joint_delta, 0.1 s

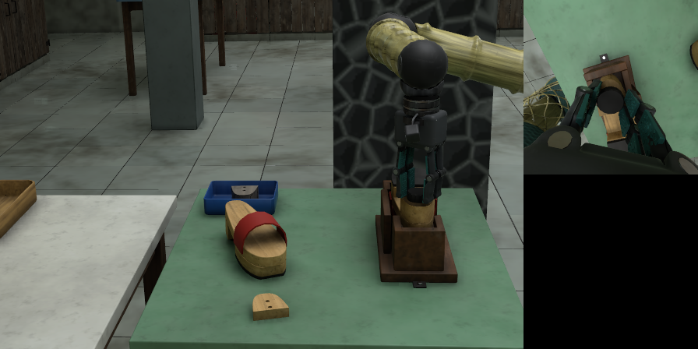R joints 105 14 93 104 -74 -94 -139, 599 159 167, 0 -2 -100, 76 -65 1, 42. Torso joints 459. Camera 930 1662 704, -3 -95 -31, -100 4 -3

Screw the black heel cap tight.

R509502490501508509627491
